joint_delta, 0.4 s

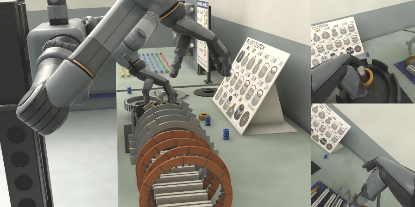R joints -15 74 55 128 87 -97 22, 405 -452 290, 0 0 -100, 100 0 0, 96, tips 17 -13 122, 29 106 124, 6 107 125, -18 107 121. L joints 93 39 -78 128 -128 77 -56, 357 -120 105, 0 -41 -91, -100 1 0, 53, tips 17 -13 124, 27 -82 125, 6 -83 125, -15 -75 121. Torso joints 575. Base. Camera 180 -1344 493, 13 95 -29, 99 -14 -4

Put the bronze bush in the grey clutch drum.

R500499501501500499500500 L494495490501485499508485t505467492i498522496m500512498r500500500
